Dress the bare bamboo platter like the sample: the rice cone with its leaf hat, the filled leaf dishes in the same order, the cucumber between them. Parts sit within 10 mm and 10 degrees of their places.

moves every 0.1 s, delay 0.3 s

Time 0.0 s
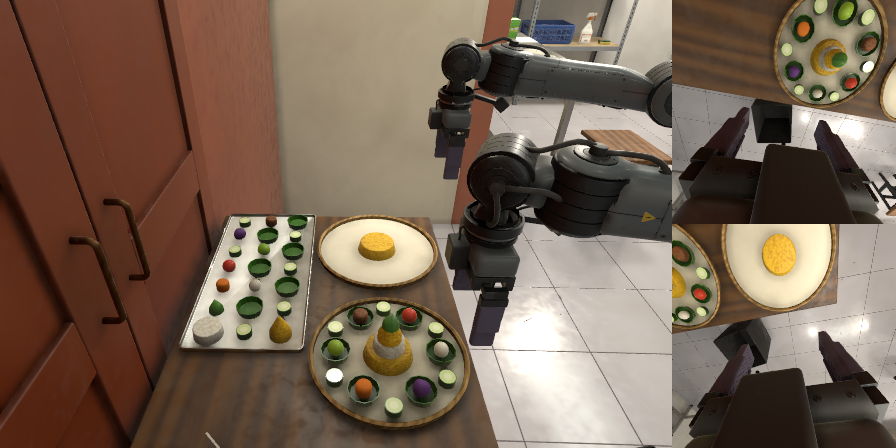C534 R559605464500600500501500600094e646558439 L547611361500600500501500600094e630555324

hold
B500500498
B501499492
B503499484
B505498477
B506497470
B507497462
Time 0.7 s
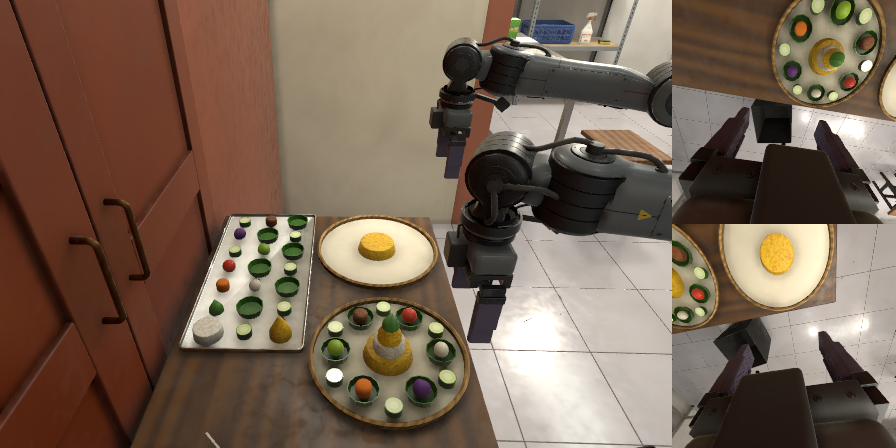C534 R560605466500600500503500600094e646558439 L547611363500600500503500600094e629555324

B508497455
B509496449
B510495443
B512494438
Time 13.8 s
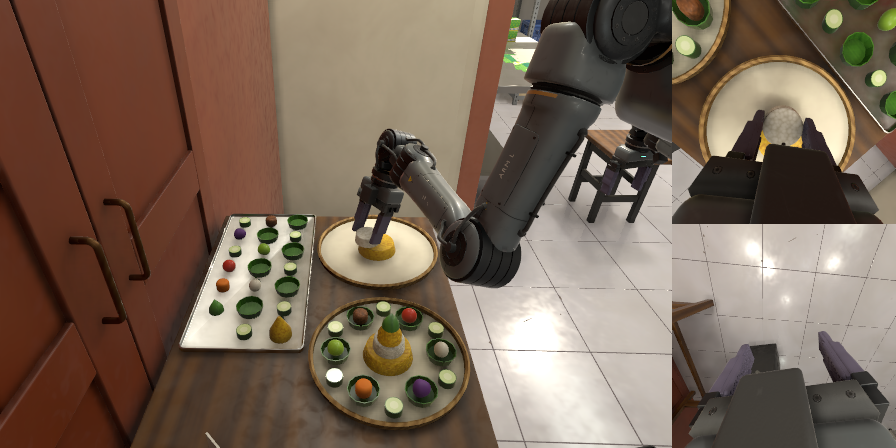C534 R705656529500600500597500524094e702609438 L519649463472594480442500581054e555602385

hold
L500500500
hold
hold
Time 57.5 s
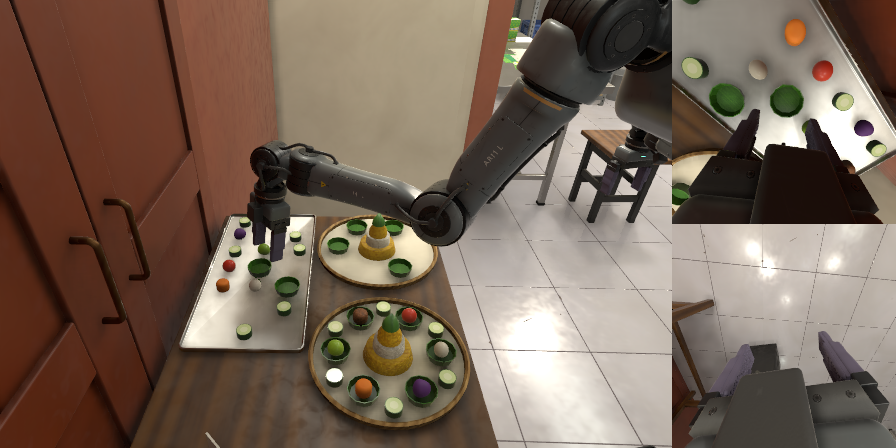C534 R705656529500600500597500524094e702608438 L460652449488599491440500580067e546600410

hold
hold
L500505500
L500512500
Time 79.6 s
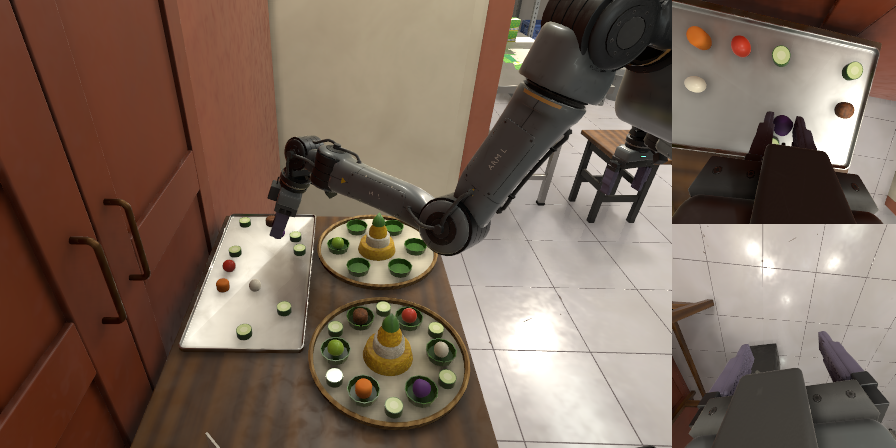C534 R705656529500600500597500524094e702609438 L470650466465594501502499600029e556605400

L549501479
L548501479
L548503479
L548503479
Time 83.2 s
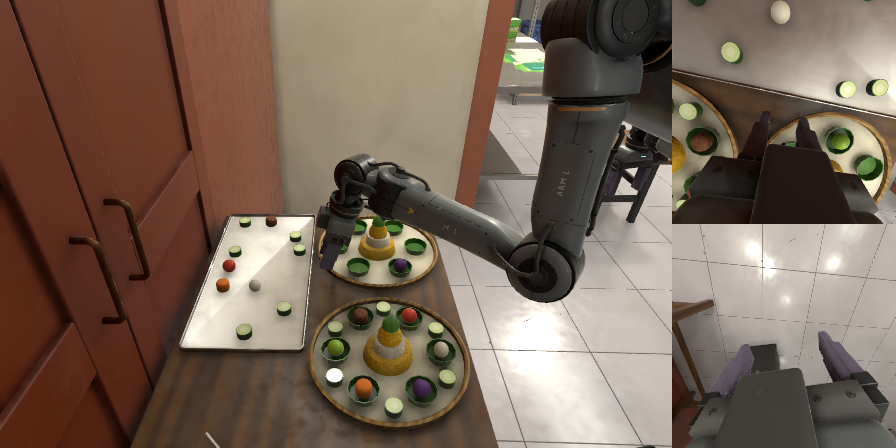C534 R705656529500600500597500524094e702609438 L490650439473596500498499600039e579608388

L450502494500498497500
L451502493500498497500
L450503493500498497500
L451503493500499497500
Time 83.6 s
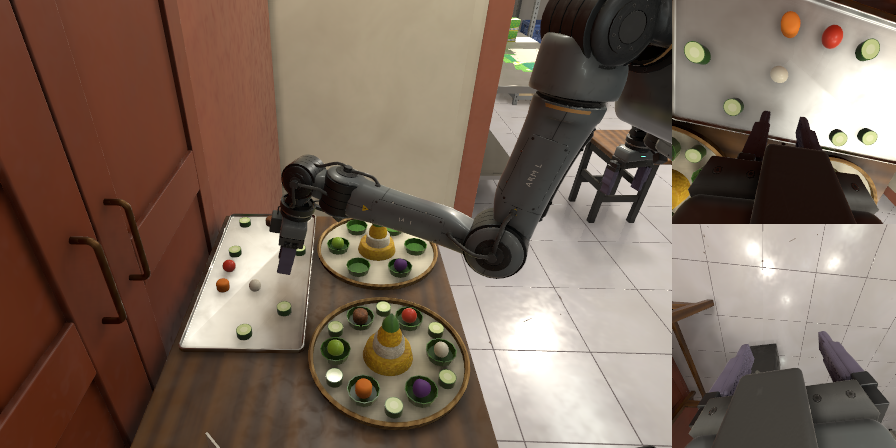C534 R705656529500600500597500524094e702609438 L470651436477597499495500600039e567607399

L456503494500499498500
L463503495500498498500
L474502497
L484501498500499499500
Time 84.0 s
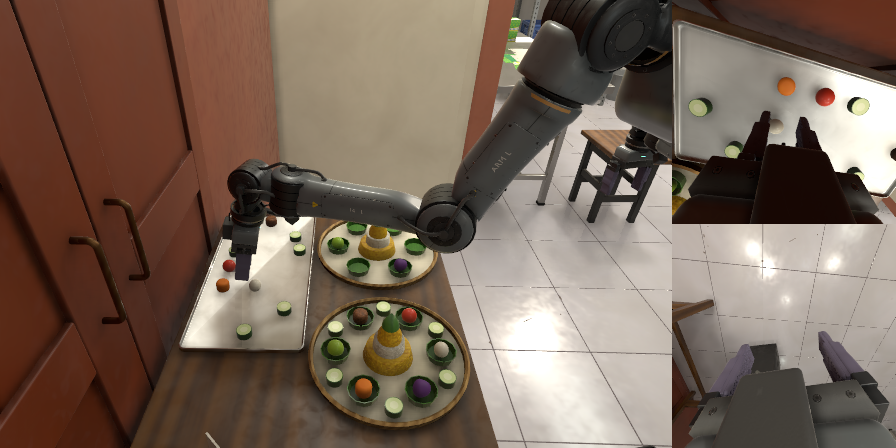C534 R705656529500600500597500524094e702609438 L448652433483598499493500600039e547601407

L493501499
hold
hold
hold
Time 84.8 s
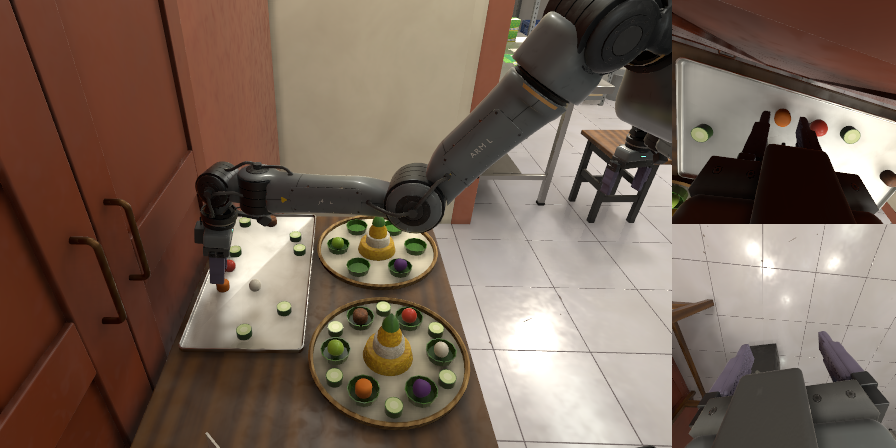C534 R705656529500600500597500524094e702609438 L438654432485599498491500600039e534593410

L500505500
hold
hold
L500500500501500500484
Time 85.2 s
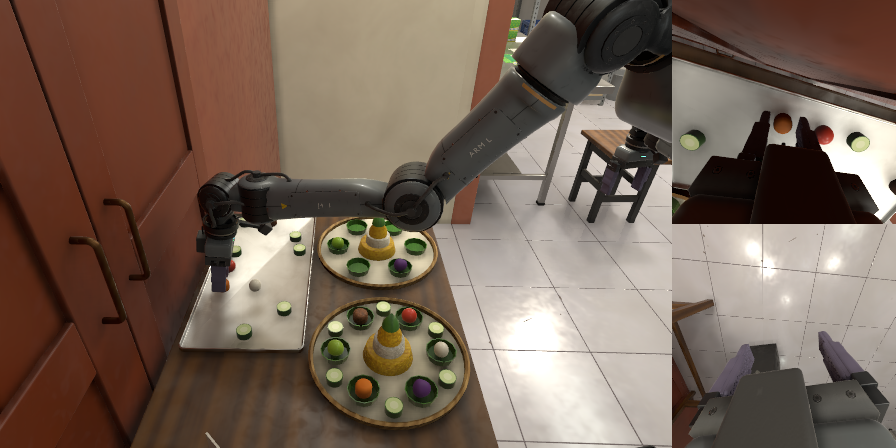C534 R705656529500600500597500524094e702609438 L438659432485599498491500600039e534593411

hold
L500500500500500500500
hold
hold
hold
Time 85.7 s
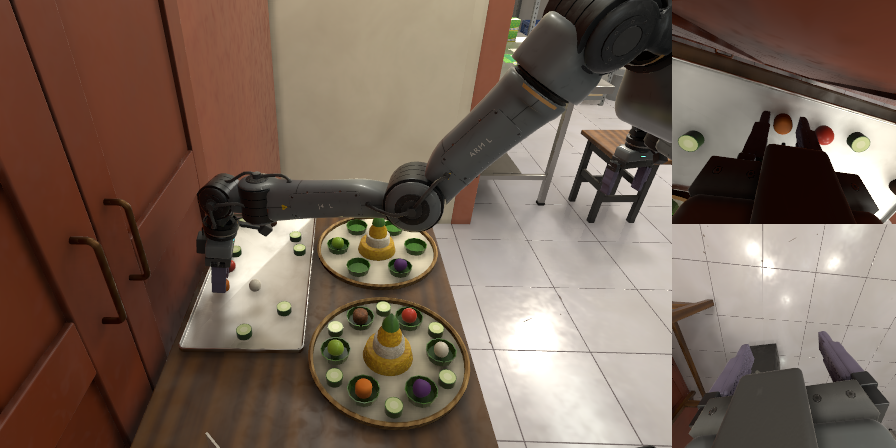C534 R705656529500600500597500524094e702609438 L438659432485599499491500600038e534593411

L500498500
L500492500
L503485501
L516480503
L530480506
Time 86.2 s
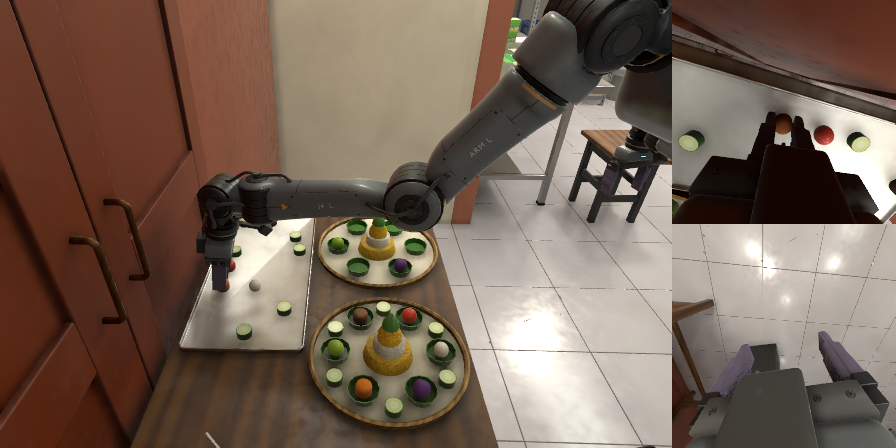C534 R705656529500600500597500524094e702609438 L438658432485599499491500600025e534593411

L542487509
L548494510
L550497511
L551499511
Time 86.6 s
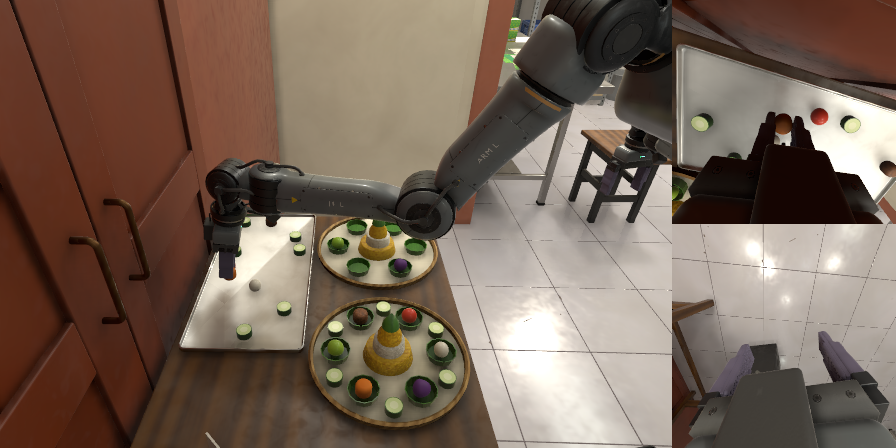C534 R705656529500600500597500524094e702609438 L445650433485599499491500600025e541597409

L551500511
L550502511
L550504511e536506486
L550505511
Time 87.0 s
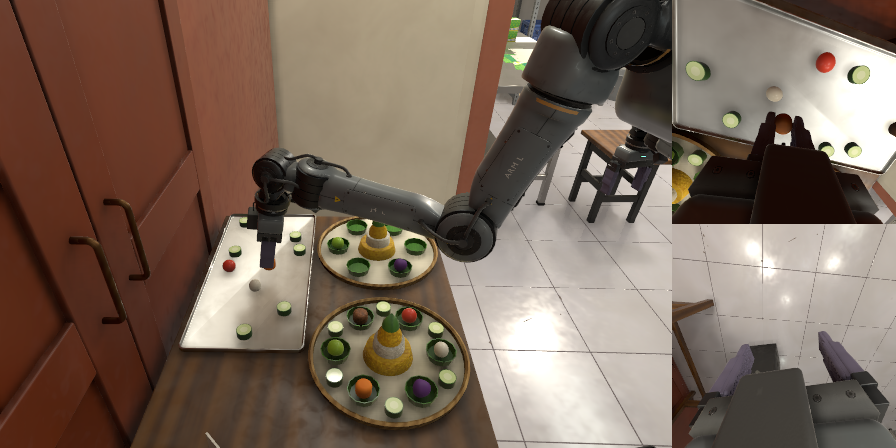C534 R705656529500600500597500524094e702609438 L469648438484599499491500600025e562606403

L550505511
L549506510
L543506509
L536506508
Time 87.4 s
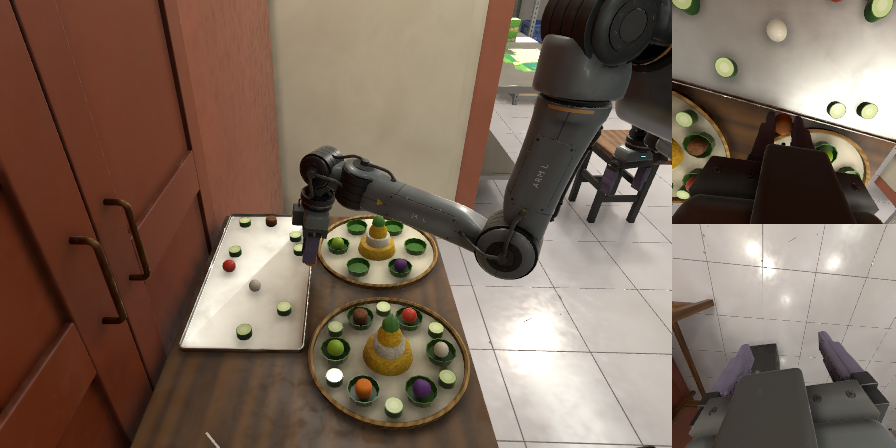C534 R705656529500600500597500524094e702608438 L488649443484599499491500600025e574608397

L525504506
L516502504
L508501502
hold
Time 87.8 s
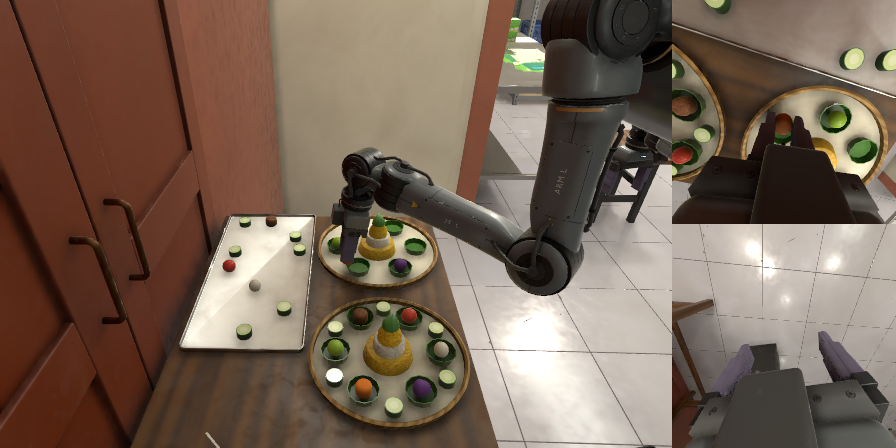C534 R705656529500600500597500524094e702608438 L508652447485599499491500600025e583608388

hold
hold
L500506500
L500512500
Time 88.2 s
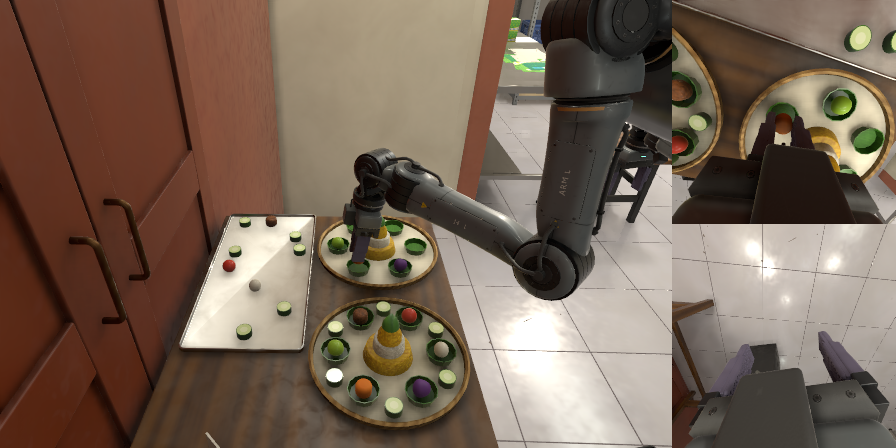C534 R705656529500600500597500524094e702608438 L512652448485599499491500600025e585607385

L501512500
L501509500500500500506
L500505499
hold
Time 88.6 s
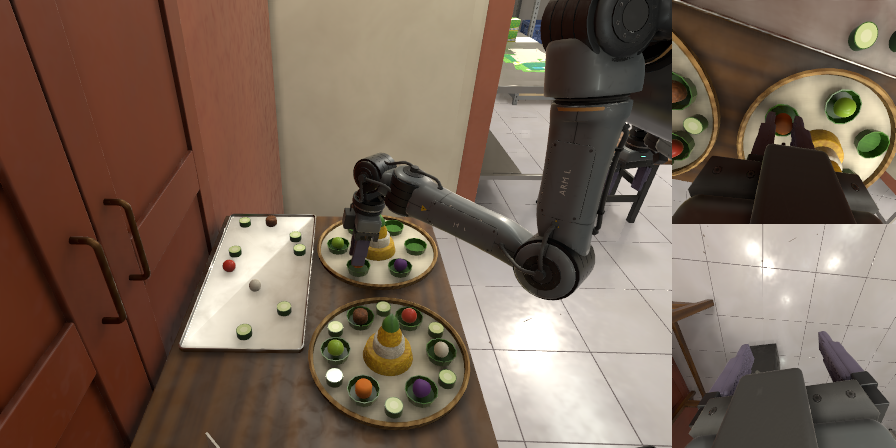C534 R705656529500600500597500524094e702608438 L512656448485599499491500600025e585607385

hold
hold
hold
hold
hold
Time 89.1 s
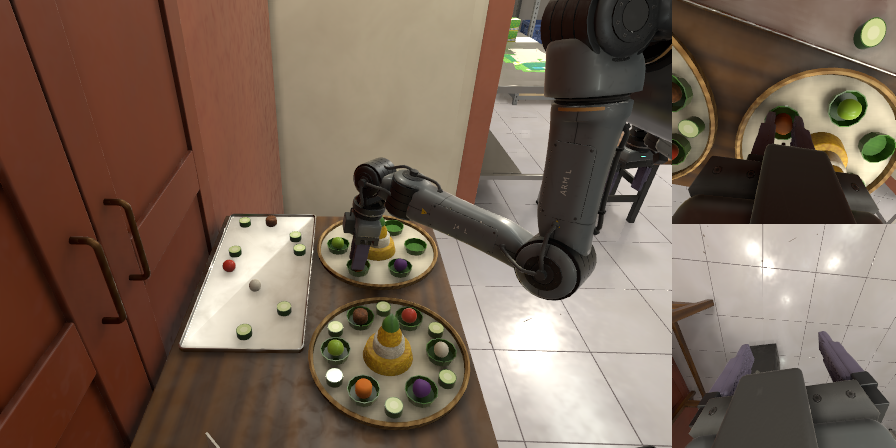C534 R705656529500600500597500524094e702608438 L512658447485599499491500600025e585607385

L500498500
L498492500
L492486498
L476487494
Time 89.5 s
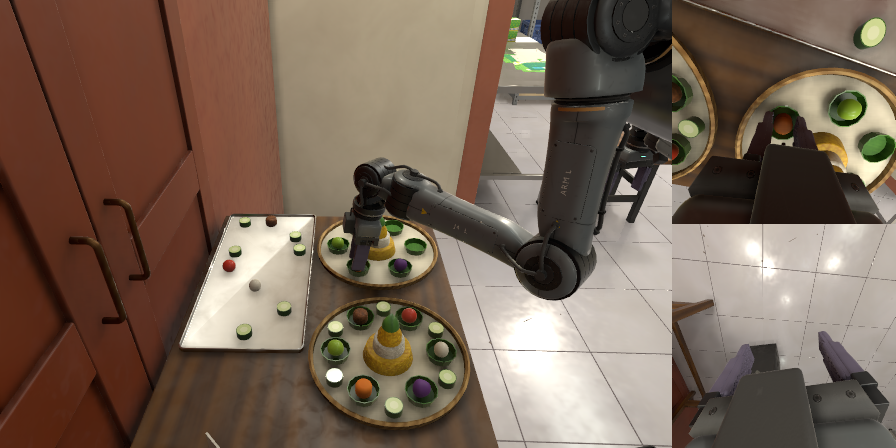C534 R705656529500600500597500524094e702608438 L512658447485599499491500600031e585607385

L461490490500500500510
L453493487500501500500
L450496486500502500500
L449498485500502500500
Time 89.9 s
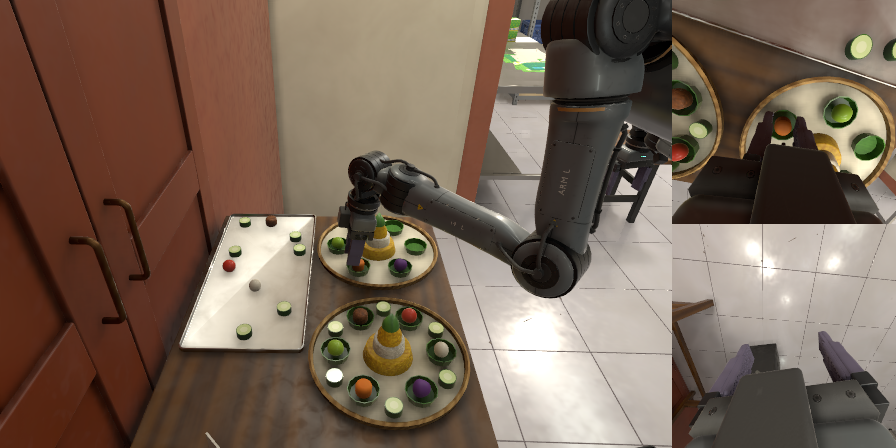C534 R705656529500600500597500524094e702608438 L507653446485599499491500600031e584608388

L449500485500503501500
L449502486499503501500
L450504486499503500500
L455504487500503501500
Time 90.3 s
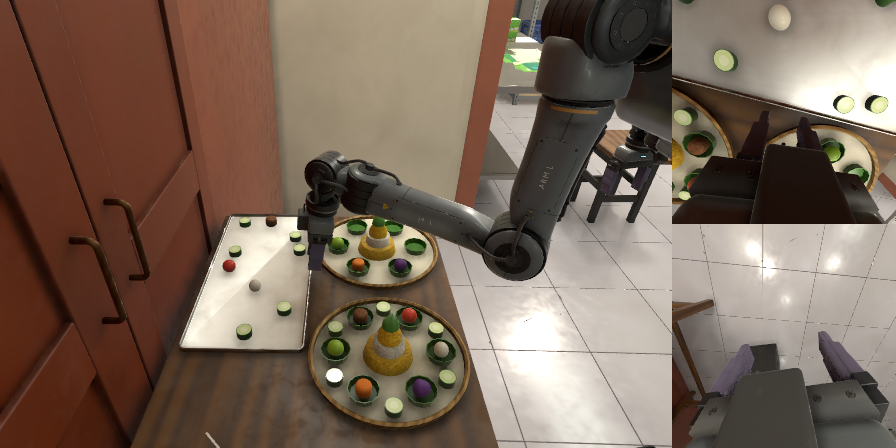C534 R705656529500600500597500524094e702608438 L486651440486599500493499600041e574608399

L462504489500503501500
L473504492500503500500
L483502495
L492501498500501501500
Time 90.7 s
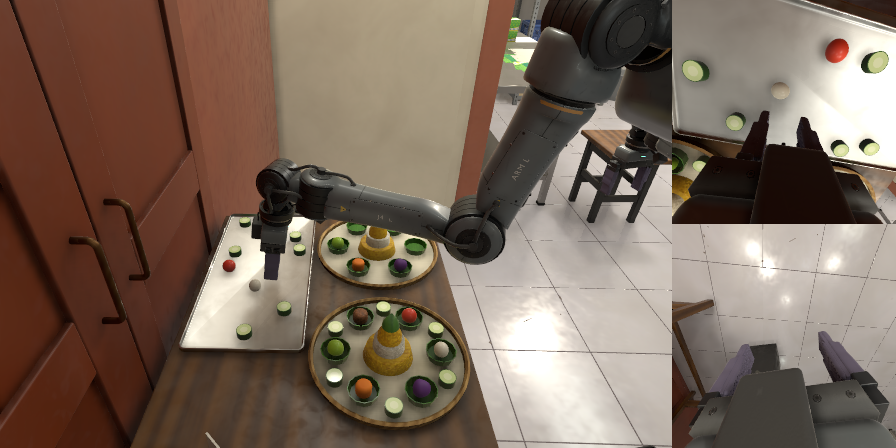C534 R705656529500600500597500524094e702608438 L464653434485599500498500600041e558605406

hold
hold
hold
L501507500
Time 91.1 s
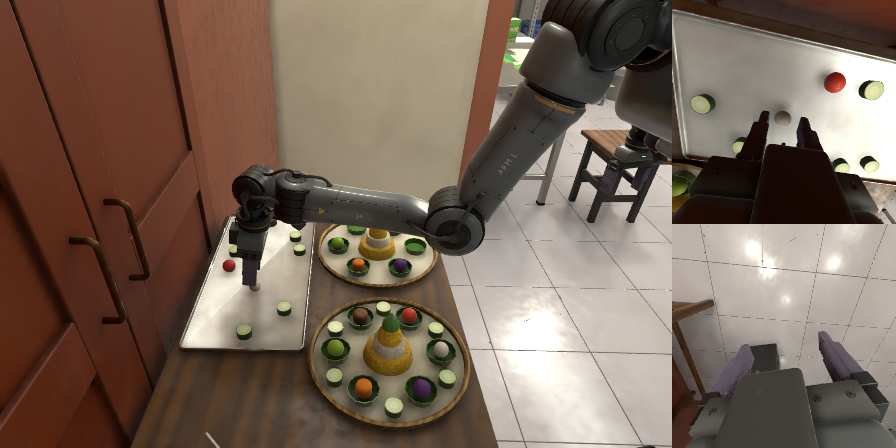C534 R705656529500600500597500524094e702608438 L455654431485599501501500600041e551602407

L501514500
L501514499
L500510499
L500505500
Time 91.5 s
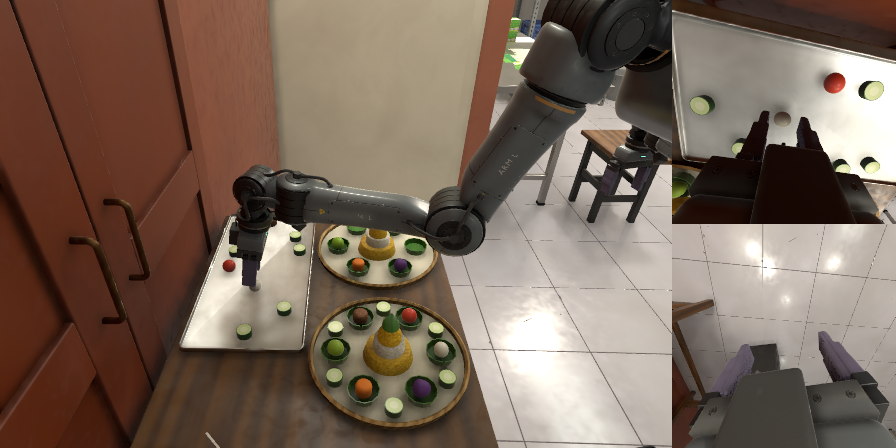C534 R705656529500600500597500524094e702608438 L455655431485599501501500600041e551602407

hold
L500500500
L500500500500500500485
hold
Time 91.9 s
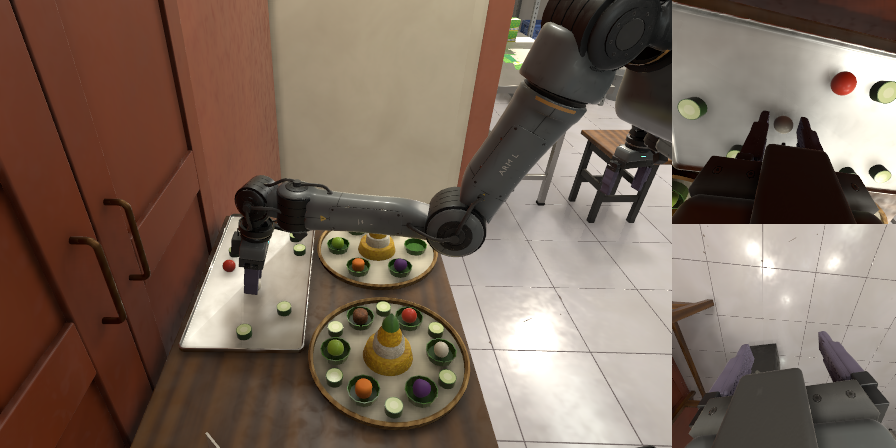C534 R705656529500600500597500524094e702608438 L456660431485599501501500600041e551602407

hold
hold
hold
hold
L500495500
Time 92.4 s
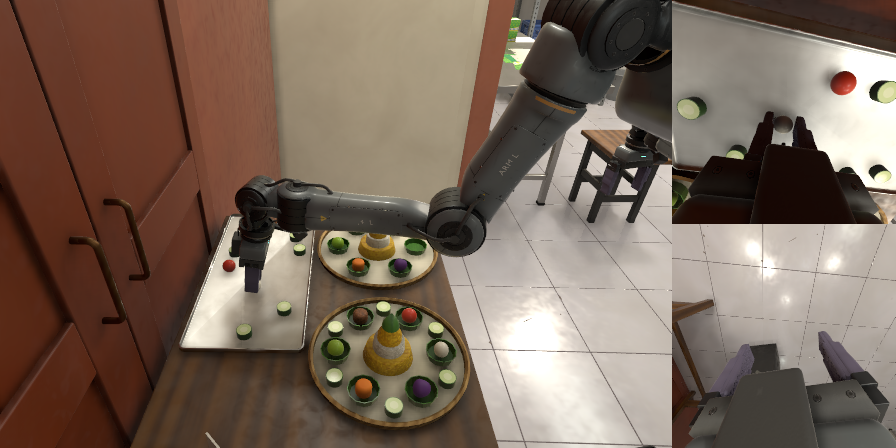C534 R705656529500600500597500524094e702608438 L456660431485599501501500600028e551602407

L501487500
L511483502
L529483505
L544488508
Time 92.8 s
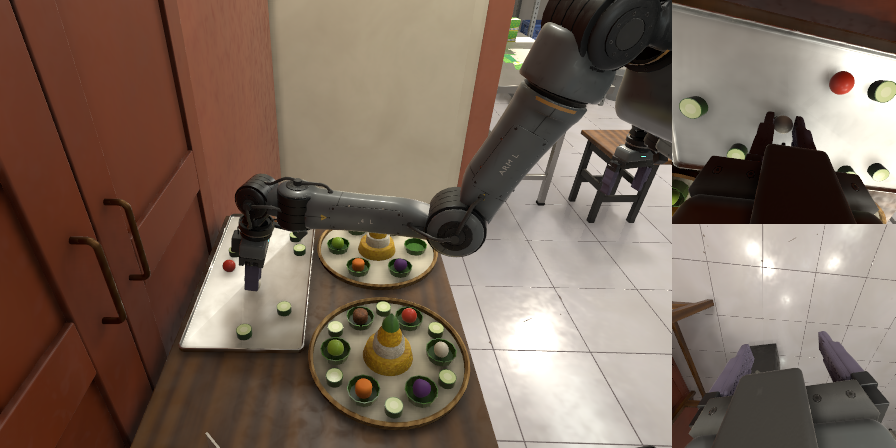C534 R705656529500600500597500524094e702608438 L456658431485599501501500600028e551602407

L551492510
L552494510
L552494509
L553495509
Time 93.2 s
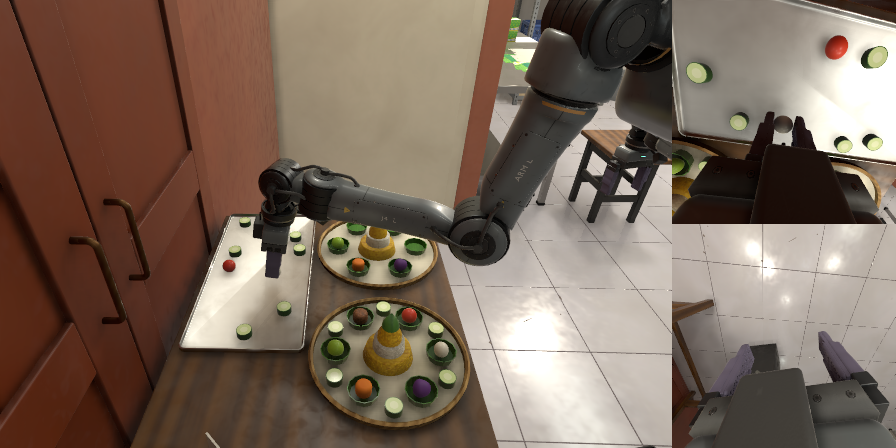C534 R705656529500600500597500524094e702608438 L470651434485599501501500600028e561606405

L554496510
L553496510e532499477
L553497510e528496475
L553498510e523494471
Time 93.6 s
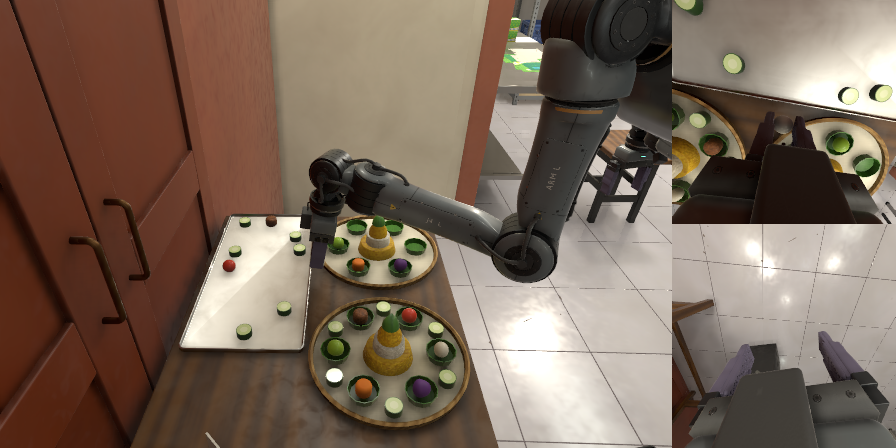C534 R705656529500600500597500524094e702608438 L493648438484599500501500600028e579609397

L553499510e517492468
L552500512e509490467
L552501515e498490468
L548503521e485493476
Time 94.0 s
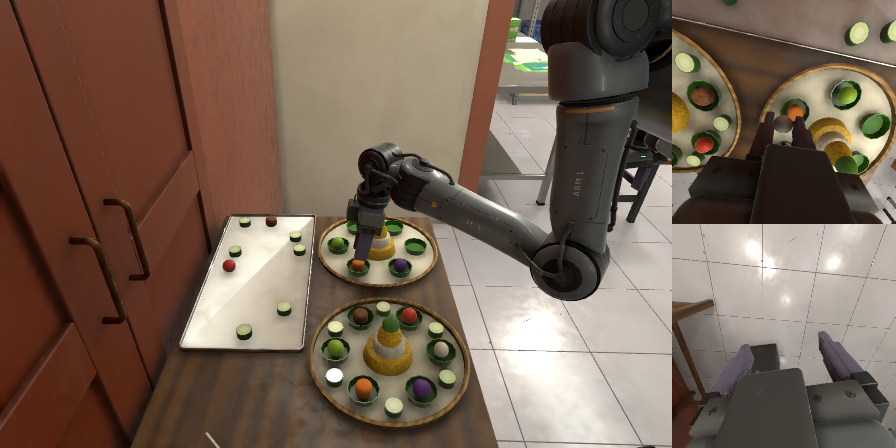C534 R705656529500600500597500524094e702609438 L520647443485599500501500600028e593606381

L543505530e474499491
L534508536
L523512537
L513512532
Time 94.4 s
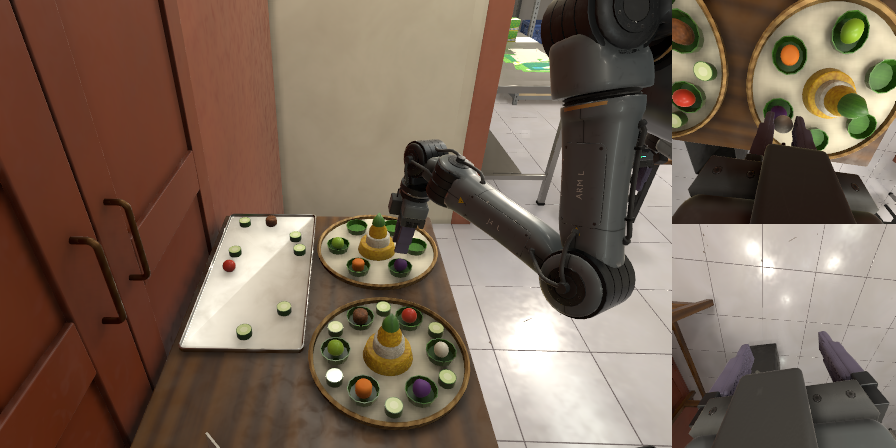C534 R705656528500600500597500524094e702609438 L538647451484599500501500600028e589603371

L506510523
L503506513
L501502505
hold
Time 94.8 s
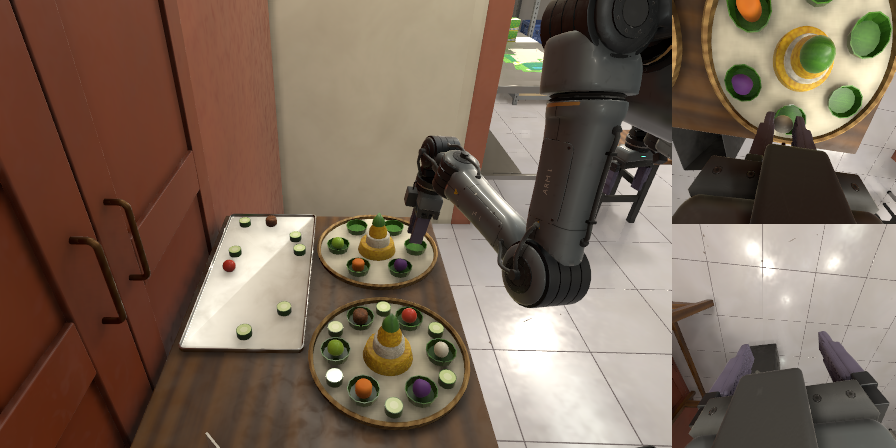C534 R705656529500600500597500524094e702609438 L547652466485599500501500600028e577605378

hold
hold
L501506500
L502511499
L501511499
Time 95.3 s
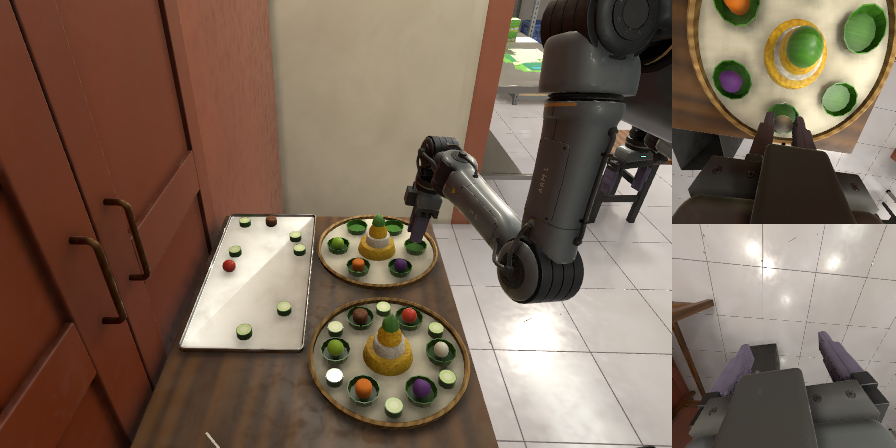C534 R705656529500600500597500524094e702609438 L547653467485599500501500600028e577606379

L500508500500500500505
L500505500
hold
hold
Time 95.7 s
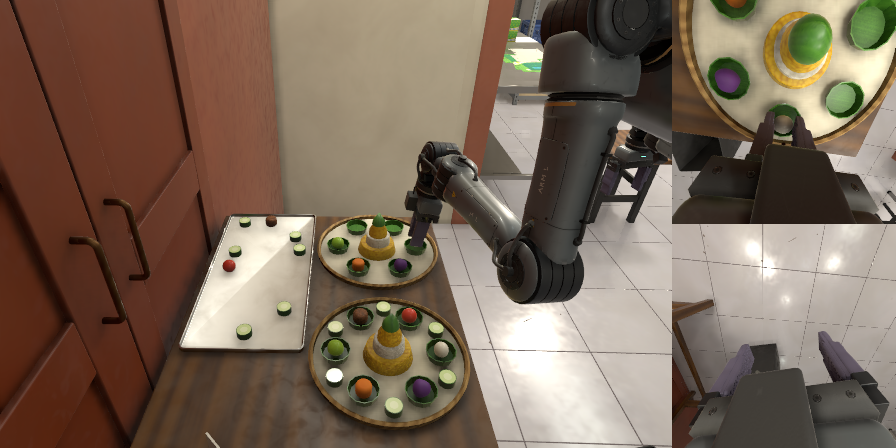C534 R705656529500600500597500524094e702609438 L548657467485599500501500600028e576606379

L499498500
L499491498
L499484493
L493485478
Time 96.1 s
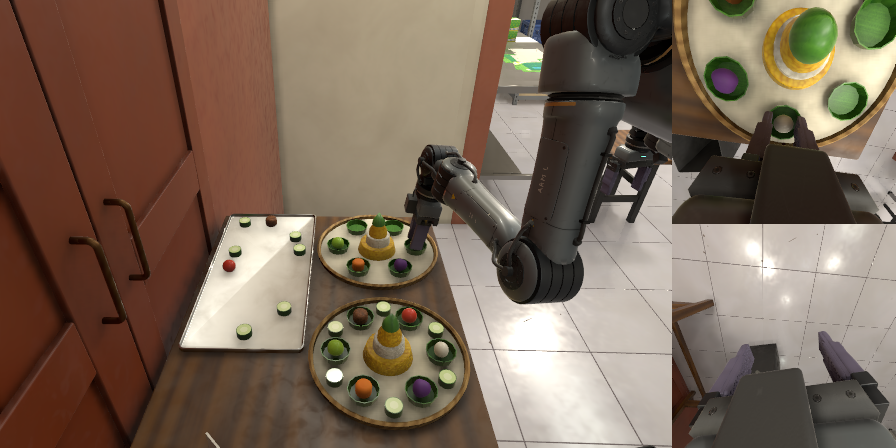C534 R705656529500600500597500524094e702609438 L548658467485599500501500600033e576606379

L486489463500500500509
L475494459500501500500
L463496465500502501500
L454497477500503502500
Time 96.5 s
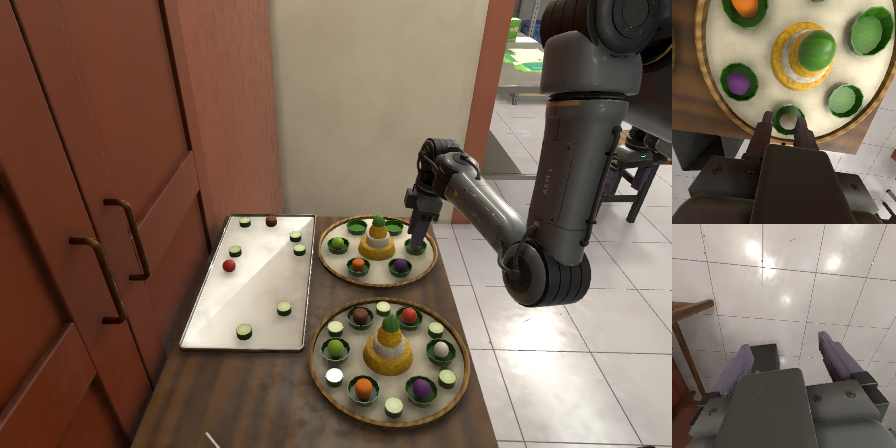C534 R705656529500600500597500524094e702609438 L546652463485599501501499600033e579605375

L449497487499503502500
L446498495499504502500
L445499500500504502500
L445499503500504502500
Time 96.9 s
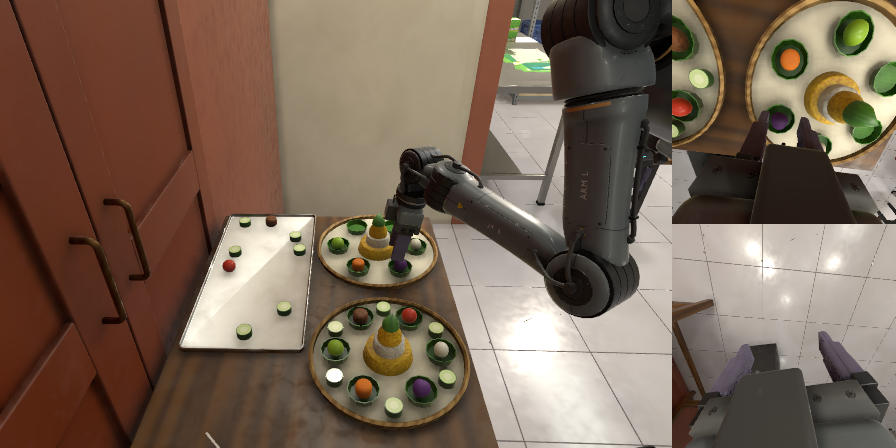C534 R705656529500600500597500524094e702609438 L531650447484599501504499600042e592604373

L445499503500505502500
L444499503500505502500
L444500503500505502500
L444501503501505502500
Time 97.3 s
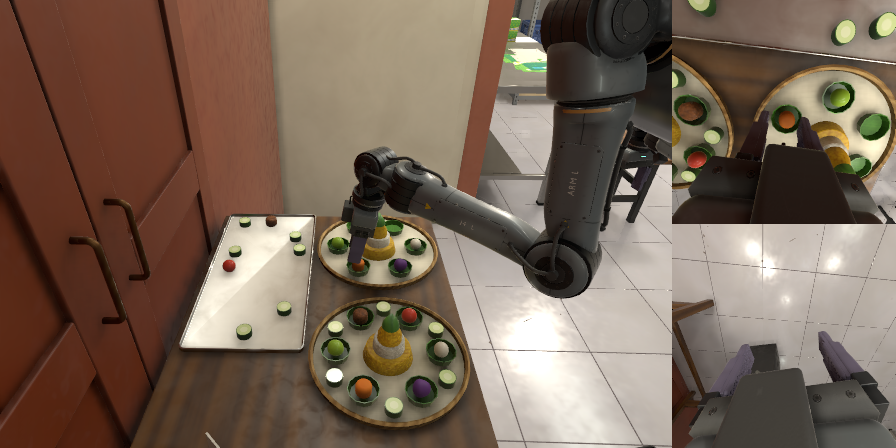C534 R705656529500600500597500524094e702609438 L505650446482598502511500599042e585608393

L445501503501505502500
L445501503500505503500
L444502502500505503500
L444502502500505502500
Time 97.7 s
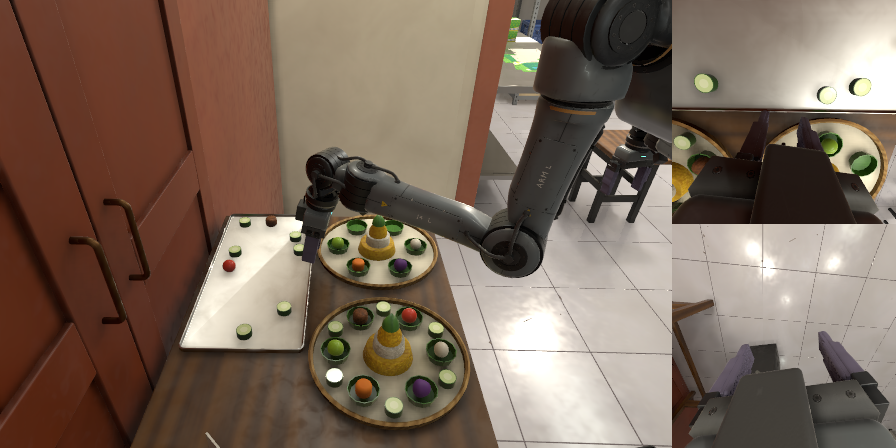C534 R705656529500600500597500524094e702609438 L484650446481598504518499598042e573608402

L446502503500504502500
L450502503501504502500
L457502502501504502500
L468501502500503502500
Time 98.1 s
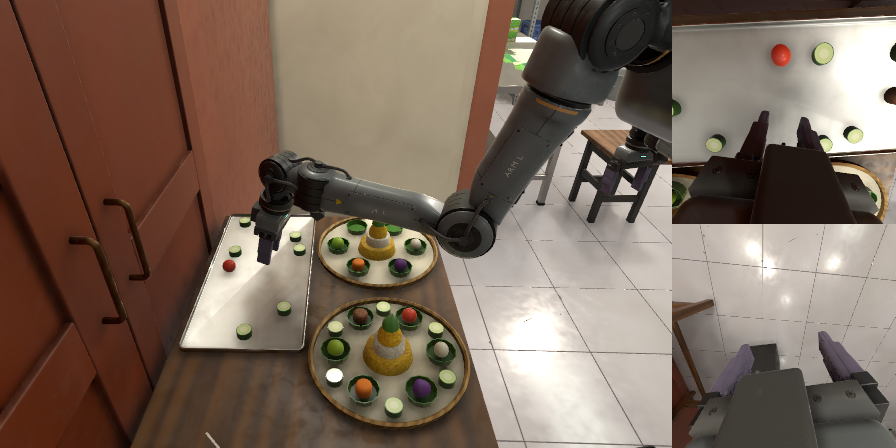C534 R705656529500600500597500524094e702609438 L460652447479598506526500597042e554604409

L479500502500502501500
L490500501
hold
L500500500500500501500
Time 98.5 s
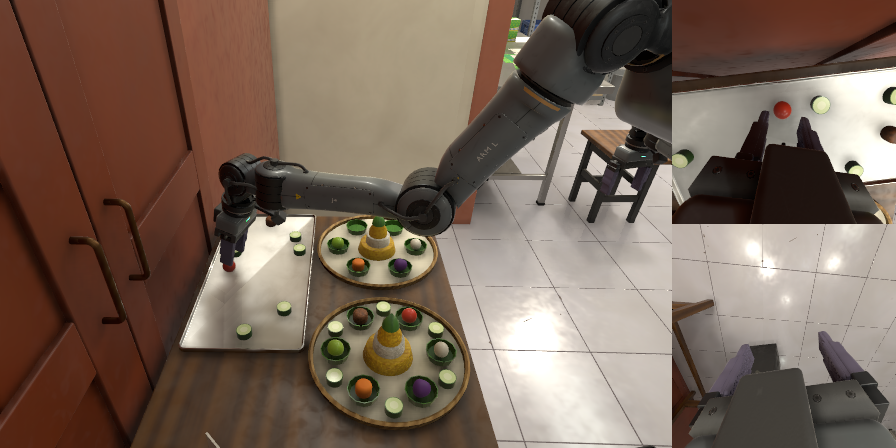C534 R705656529500600500597500524094e702609438 L440653448477597507531500595042e537594413

hold
L500501500
L500508501
L500515500
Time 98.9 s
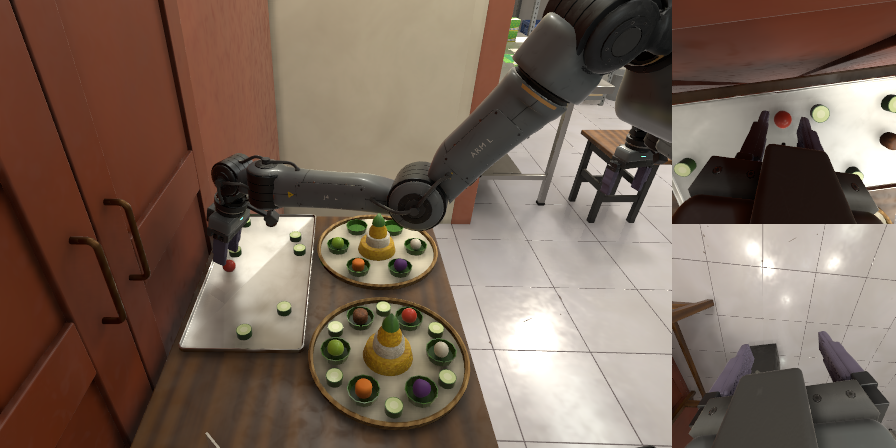C534 R705656529500600500597500524094e702609438 L438653448477597508532500595042e536594413

L500514500e496498496
L500510500
L500505500
L500502500
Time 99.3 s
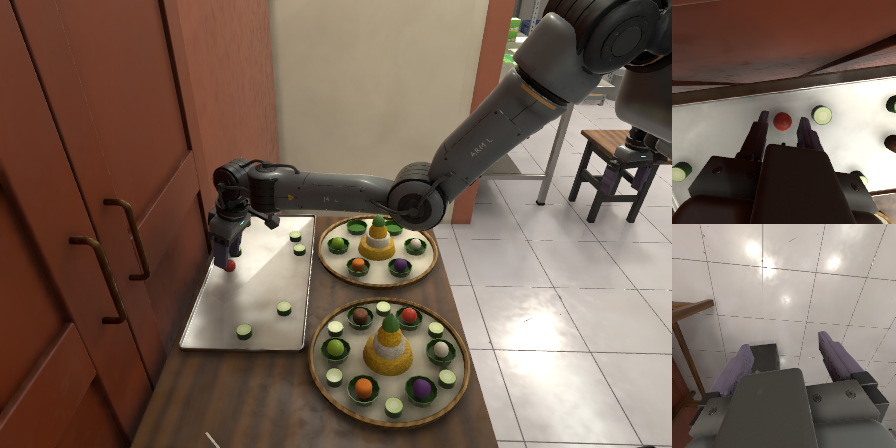C534 R705656529500600500597500524094e702609438 L438656448477597508532500595042e536594413

hold
L500500500500500500485
hold
hold
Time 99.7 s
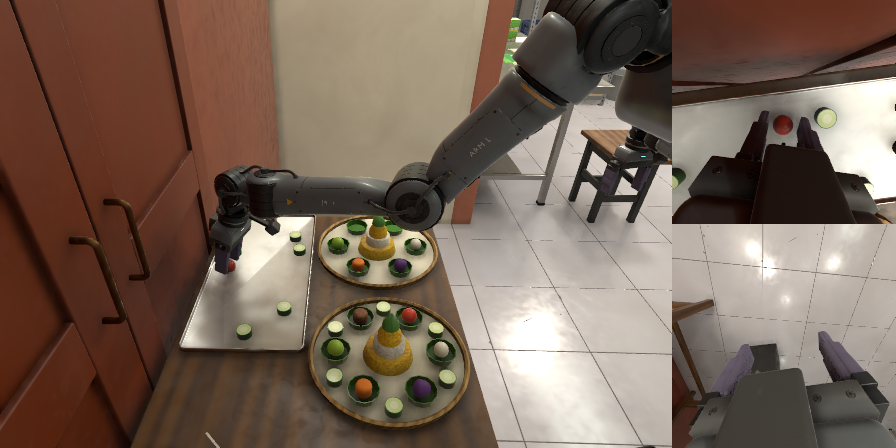C534 R705656529500600500597500524094e702609438 L438659448476597508532500595042e535593412

hold
hold
hold
L500495500
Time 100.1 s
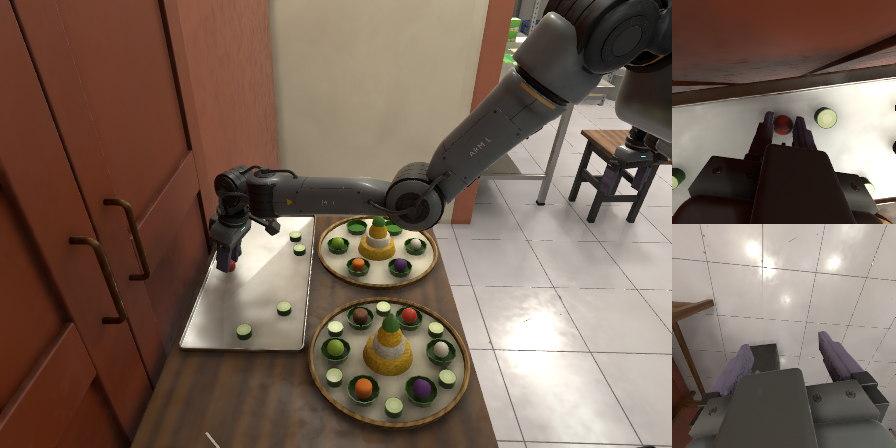C534 R705656529500600500597500524094e702609438 L438659448476597508532500595028e535593412

L501486501
L511482506
L527483515
L541488522
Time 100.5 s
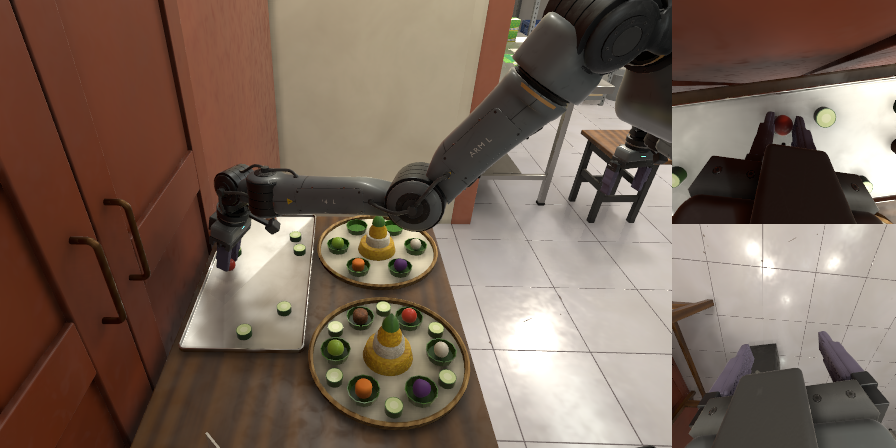C534 R705656529500600500597500524094e702609438 L439657448476597508532500595028e535593412

L547492525
L548493526
L547493526
L548494526
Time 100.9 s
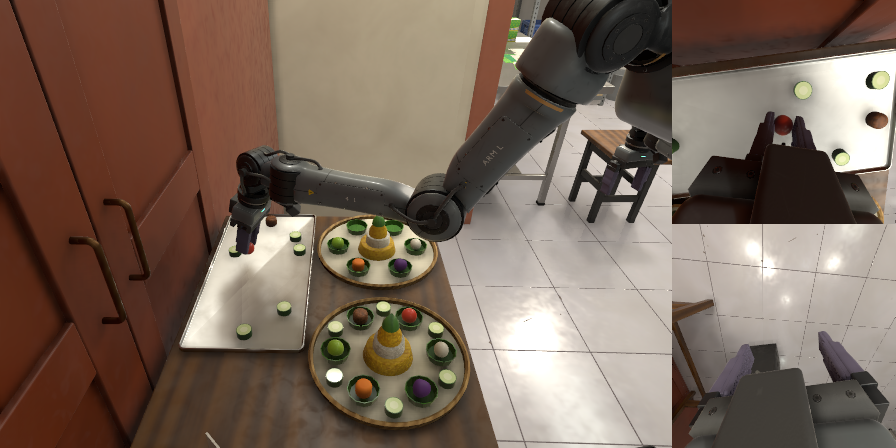C534 R705656529500600500597500524094e702609438 L452651455476597508532500595028e544599412

L549495526
L548496526
L548497526
L548498526
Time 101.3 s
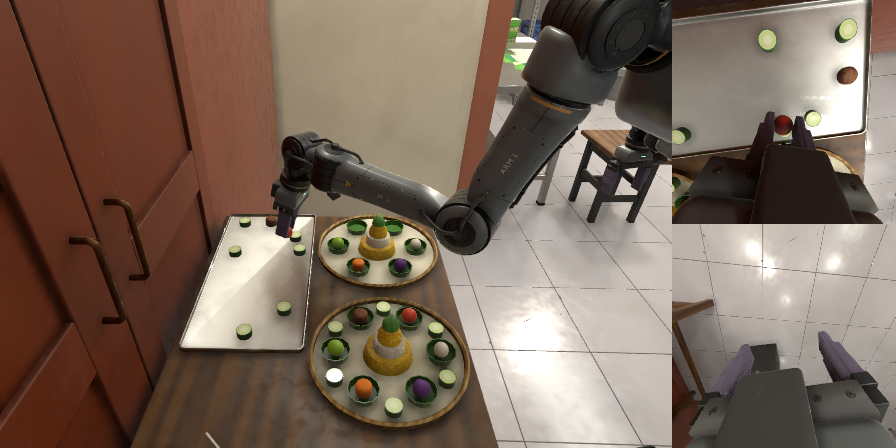C534 R705656529500600500597500524094e702609438 L473647467476597508532500595028e558605410

L548500527
L547503526
L547506526
L549508523
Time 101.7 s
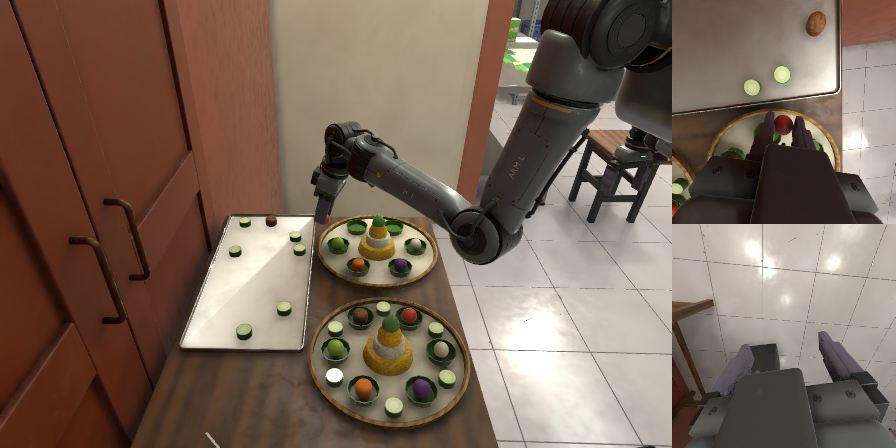C534 R705656529500600500597500524094e702609438 L495646478476597507532501595028e564607406

L550508518
L549508510
L545508500
L535507494
